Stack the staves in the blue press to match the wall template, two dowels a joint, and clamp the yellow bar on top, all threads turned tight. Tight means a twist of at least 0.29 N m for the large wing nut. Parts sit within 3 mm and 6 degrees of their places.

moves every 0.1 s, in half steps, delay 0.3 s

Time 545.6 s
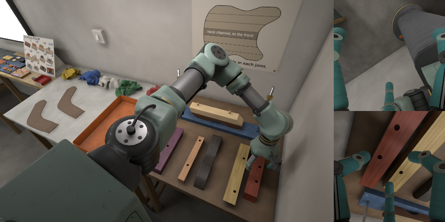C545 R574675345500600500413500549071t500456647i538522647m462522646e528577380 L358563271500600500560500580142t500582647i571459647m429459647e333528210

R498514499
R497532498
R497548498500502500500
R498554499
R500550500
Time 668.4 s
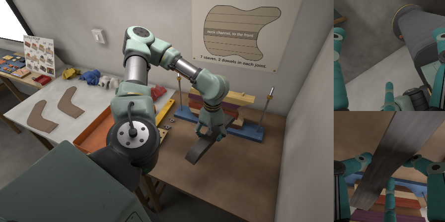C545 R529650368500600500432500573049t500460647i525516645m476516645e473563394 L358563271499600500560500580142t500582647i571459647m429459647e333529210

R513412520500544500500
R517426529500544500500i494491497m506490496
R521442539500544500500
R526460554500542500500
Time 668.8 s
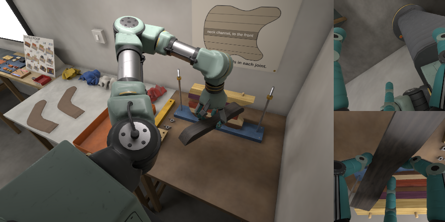C545 R531632372500600500455500589046t500461647i522517644m479518645e468555392 L358563271500600500560500580142t500582647i571459647m429459647e333529210

R533476565500544500500i496490497m503489497
R538492575502544501500
R539502581502544501500
R540508584502542501500i497489497m503489497e531542510
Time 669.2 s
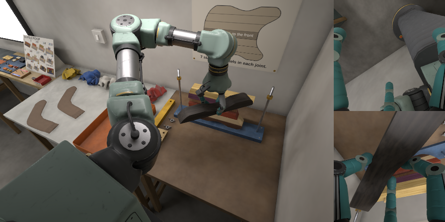C545 R535623380500600499482501598045t500461647i521517644m479517644e467553392 L358563271500600500560500580142t500582647i571459647m429459647e333529210

R542508585501544498500e532542508
R542508585501544498500e542546507
R540508584501544498500e548550506
R539506581503542499500e550544503
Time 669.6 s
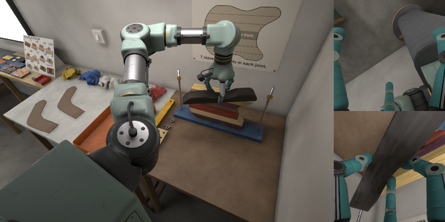C545 R542624396499600499510501600046t500461647i521516644m479517644e472561394 L358563271499600500560500580142t500582647i571459647m429459647e333529210

R538508575503540499500i498489498m502489498
R529518556503530499500
R519526533502520501500
R508520514
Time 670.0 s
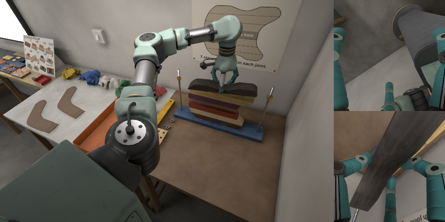C545 R550626413500600499537501593046t500461647i521516644m479516644e481569395 L358563271500600500560500580142t500582647i571459647m429459647e333529210

hold
Ri499489497m501488497
hold
hold
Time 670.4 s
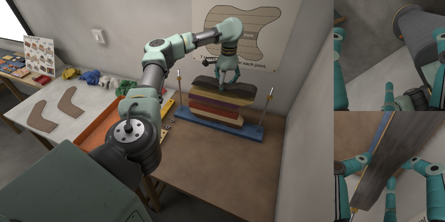C545 R553631419499600500548501588046t500461647i521516645m479516645e488575395 L358563271499600500560500580142t500582647i571459647m429459647e333529209

R503498495i500489498
R503500495
R503504495
R500506496i494493497m506493497
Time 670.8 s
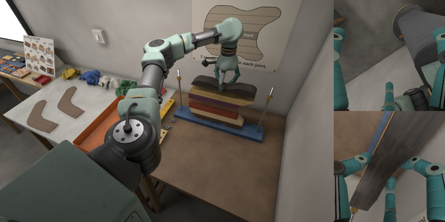C545 R553630419500600500548500588046t500460647i521516644m479516644e488575395 L358563271500600500560500580142t500582647i571459647m429459647e333529209

R500508496
R499508497
R499504497
hold
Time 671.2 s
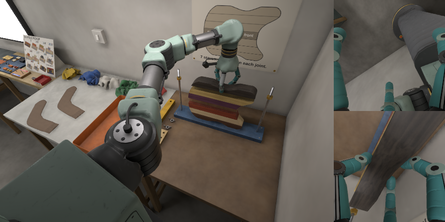C545 R553632419500600500548500588046t500460647i521516644m479516644e488576395 L358563271499600500560500580142t500582647i571459647m429459647e333529210

hold
hold
R499482497
R499470494
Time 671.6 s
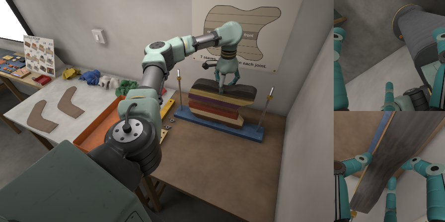C545 R553634419500600500548500588045t500461647i520517644m480517644e488577395 L358563271500600500560500580142t500582647i571459647m429459647e333529209

R490468482i495491497m504490497
R480476464
R472484447
R471486437
R480476434
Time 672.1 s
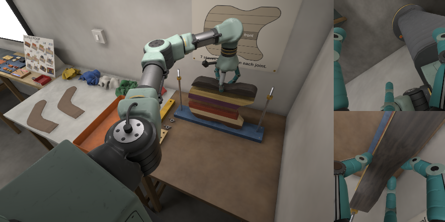C545 R553630418500600500548500588045t500461647i520517644m480517644e487575395 L358563271499600500560500580142t500582647i571459647m429459647e333529210

R491464435
R500458443
R503460453i495492497m505492497
R505472470
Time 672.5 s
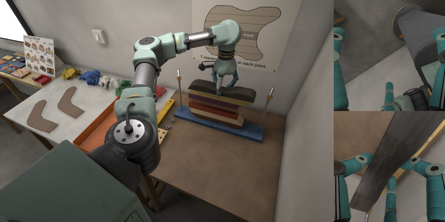C545 R548628408500600501548500588045t500461647i520517644m480517644e480572395 L358563271500600500560500580142t500582647i571459647m429459647e333529209

hold
hold
hold
hold
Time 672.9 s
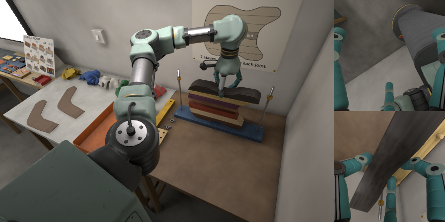C545 R548621400500600501548500588045t500461647i520517644m480517644e479566395 L358563271499600500560500580142t500582647i571459647m429459647e333529210

R499512513
R498528534
R498538548
R504534554
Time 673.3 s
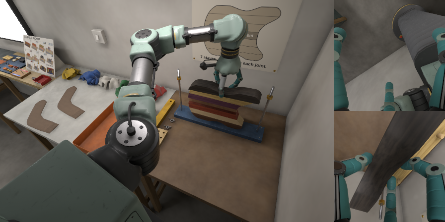C545 R548621400500600500548500588045t500461647i520517644m480517644e479566395 L358563271500600500560500580142t500582647i571459647m429459647e333529210

R514520553
R522506551
R525496546
R524494541
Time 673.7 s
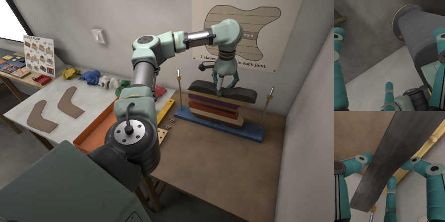C545 R548628408499600500548500588045t500461647i520517644m480517644e480572395 L358563271500600500560500580142t500582647i571459647m429459647e333529210

R515494526
hold
hold
R500494496
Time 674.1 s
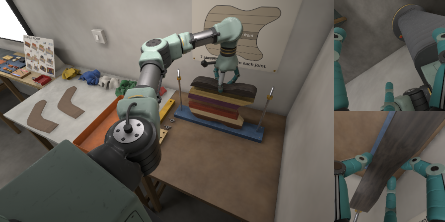C545 R552629417499600500548501588045t500461647i520517644m480517644e487575395 L358563271500600500560500580142t500582647i571459647m429459647e333529209

hold
hold
R502496497
R502496497
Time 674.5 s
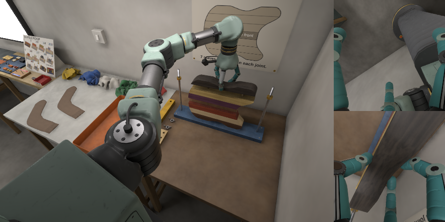C545 R553629419499600500548500588045t500461647i520517644m480517644e488575395 L358563271500600500560500580142t500582647i571459647m429459647e333529209

R503496495502502504500
hold
R501494494502502504500
hold
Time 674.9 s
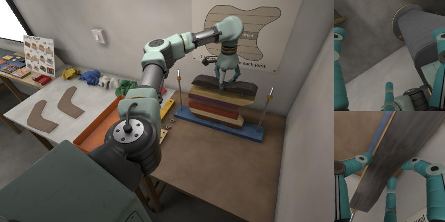C545 R553629419499600500548500588045t500461647i520517644m480517644e488575395 L358563271499600500560500580142t500582647i571459647m429459647e333529209

hold
hold
R499504497
R498512496
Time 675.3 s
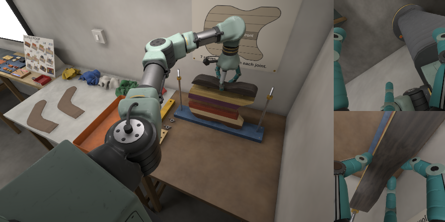C545 R553629419497600501549500587045t500461647i520517644m480517644e489574394 L358563271499600500560500580142t500582647i571459647m429459647e333529210

R499520494
R500518496
R500510496
hold
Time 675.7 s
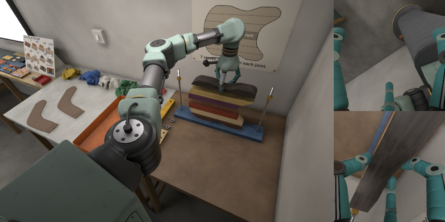C545 R553631419497600502549500587045t500461647i520517644m480517644e489575394 L358563271500600500560500580142t500582647i571459647m429459647e333529209

R500496496
hold
hold
R502506497
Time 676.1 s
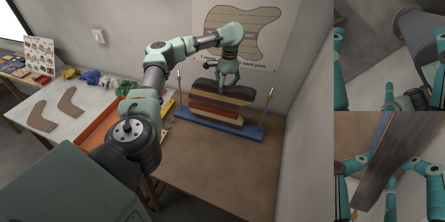C545 R553634419497600501549500587045t500461647i520517644m480517644e489577394 L358563271499600500560500580142t500582647i571459647m429459647e333529210

R504518498500498500500t500512497i496494498m504494498
Rt500504499i499498499m501498499e498502499
Rt500499500i501500500m499500500
R499496497t500498500i502501500m498501500
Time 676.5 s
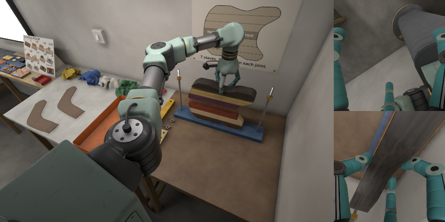C545 R553635419497600501549500587045t500461647i520517644m480517644e489577394 L358563271500600500560500580142t500582647i571459647m429459647e333529209

Rt500497500i503501500m497501500
R500498496
hold
Rt500501500
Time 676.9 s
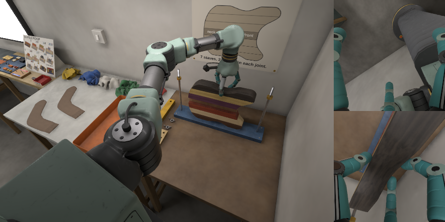C545 R553636419497600501548500588049t500458647i521518644m479518644e489577394 L358563271499600500560500580142t500582647i571459647m429459647e333529210

R499492497t500499500i506502501m494503501
R499468497t500495500i514505502m486506502
R497442498500498500500t500495500i515505502m485505502
R480420497500492500500t500497500i511503501
R458416500501484498500t500505500i501498501m499497501
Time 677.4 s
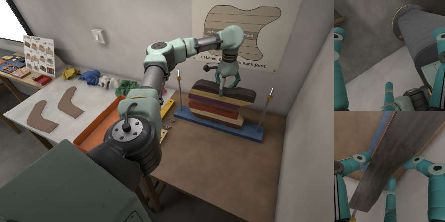C545 R553636419497600501548500588054t500457647i524519644m476519644e489577394 L358563271500600500560500580142t500582647i571459647m429459647e333529210

R424436505501474498500t500505500
R397464507501466498500t500505500
R382482509500460500500t500503499i496498499m504498499
R379486510500456500500t500507499i491494498m509495498
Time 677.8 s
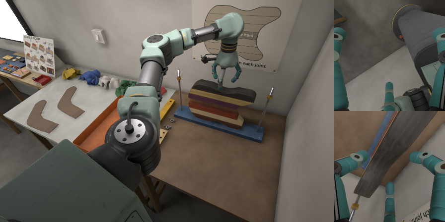C545 R550624419498600501544500590074t500454647i538523646m462523646e486570395 L358563271499600500560500580142t500582647i571459647m429459647e333529210

R379486510500456500500t500501500i501500500m500501500
R380486508500458500500i503501501m497501501
R381486506498458499500
R380486508500458500500
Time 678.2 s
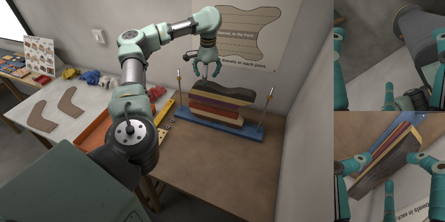C545 R529619421498600502521499598060t500460646i532519646m467519646e466565394 L358563271500600500560500580142t500582647i571459647m429459647e333529210

R382490509500456500500e407482461
R385494507500456500500
R394510505500458500500
R404526499500458500500
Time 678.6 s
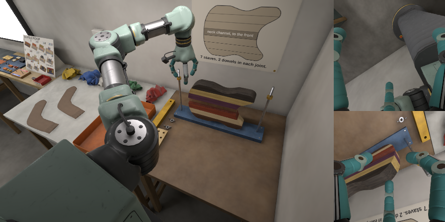C545 R506617423499600501493499600064t500460646i535520647m465520647e446562389 L358563271499600500560500580142t500582647i571459647m429459647e333529210

R419552494500458500500
R433572491500456500500
R444592489500458500500
R450602486500458500500
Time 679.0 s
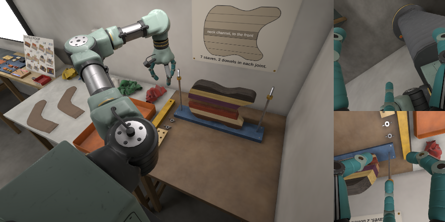C545 R486619424499600501466499594064t500460646i535520647m465520647e431561381 L358563271500600500560500580142t500582647i571459647m429459647e334529210

R454608483500458500500
R457610483500458500500e466574472
R456610484501458498500
R456608484501458498500
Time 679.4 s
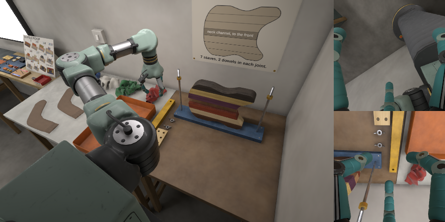C545 R474635423499600500441499581064t500460646i535520647m465520647e422572377 L358563271500600500560500580142t500582647i571459647m429459647e334529210

R457604485500460500500
R463596487500464500500
R476580490500476500500
R488562493500488500500
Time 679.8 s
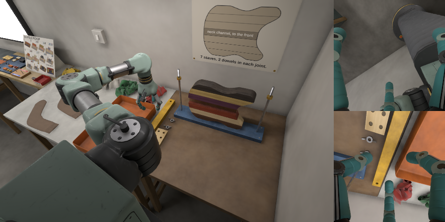C545 R465657420500600500421500561064t500460646i535520647m465520647e416587371 L358563271500600500560500580142t500582647i571459647m429459647e334529210

R498534496
R501512498
R503500499502500501500
R501496498
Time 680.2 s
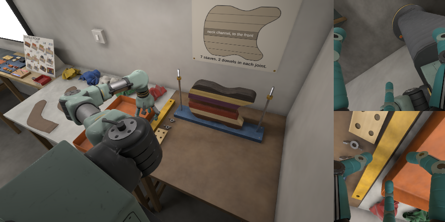C545 R460673418500600499412500547064t500460646i535520647m465520647e415599367 L358563271500600500560500580142t500582647i571459647m429459647e334529210

hold
R501498498
R506514501
R510534506500502500500
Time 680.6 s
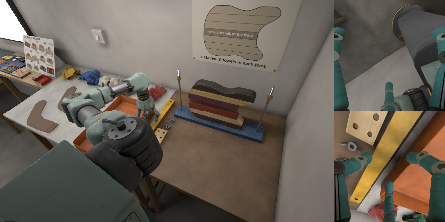C545 R460675418500600500411500546064t500460646i535520647m465520647e415601366 L358563271500600500560500580142t500582647i571459647m429459647e334529210

R511552505
R508560503
R504554500e517538496
R503542499
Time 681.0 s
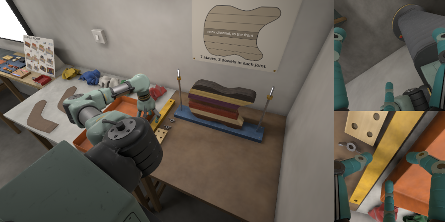C545 R461678419500600500412500547064t500460646i535520647m465520647e416603367 L358563271500600500560500580142t500582647i571459647m429459647e334529210

R501524498
R501514498t500504500i496498500m504498500
Rt500511500i490494500m510495500
R501500498t500504500i494497499m506497499
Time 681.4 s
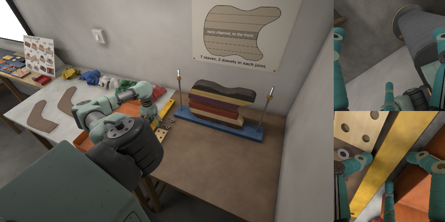C545 R462688419500600500412500547064t500460646i535520647m465520647e420610366 L358563271500600500560500580142t500582647i571459647m429459647e334529210

Rt500508497i489494496m511494496
Rt500514495i483489493m516490493
Rt500516494i485489493m515489493
R501482498t500519494i487488494m512488495
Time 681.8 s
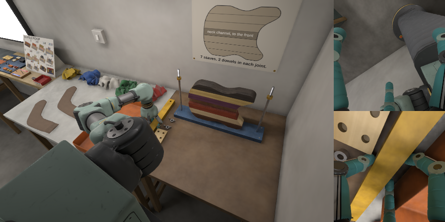C545 R462690419500600500412500547053t500465647i529518647m471517647e420612366 L358563271500600500560500580142t500582647i571459647m429459647e333529210

R501456498t500520494i493487496m507488497
R504422498t500519495m506488497
R506392494500498500500i496487497m505487496
R517380484500490500500t500519494i496486497m505486496
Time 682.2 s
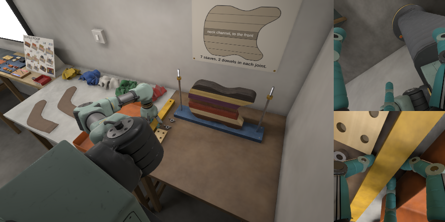C545 R461690419500600500412500547040t500465646i519516643m480516643e420612366 L358563271500600500560500580142t500582647i571459647m429459647e333529210

R531380472500478500500
R548390461500468500500i489490494m511490494e493402519
R558394456498462499500e504396524
R562398454498458499500
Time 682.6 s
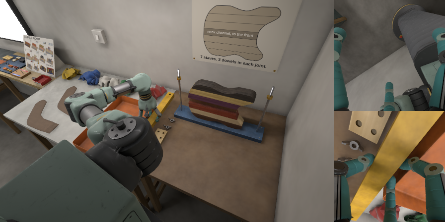C545 R462674419500600500411500545040t500464647i519515644m480515644e416599368 L358563271500600500560500580142t500582647i571459647m429459647e334529210

R563402452498456499500i493489495m507490495
R564400450500456500500
R562400449500456500500
R562400449500456500500i495488496m505489496
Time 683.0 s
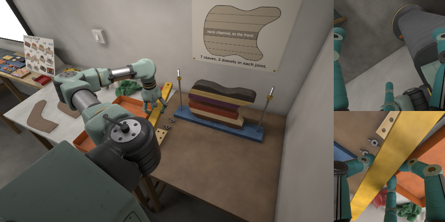C545 R472654411500600500403500524036t500465647i515515643m484515643e416580372 L358563271500600500560500580142t500582647i571459647m429459647e334529210

R562402449498456499500
R564404453499456497500
R567408459501456498500
R572416472500456500500i496487496m504488496
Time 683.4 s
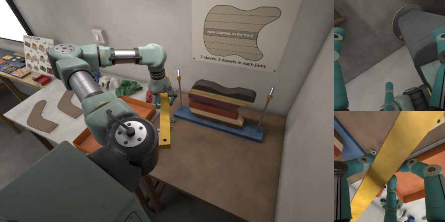C545 R484636402499600500400499495036t500465647i515515643m484515643e422560375 L358563271500600500560500580142t500582647i571459647m429459647e334529210

R579428486498458499500
R588444505498458499500
R596460524501456498500e595450517
R602472540500456500500e607464521
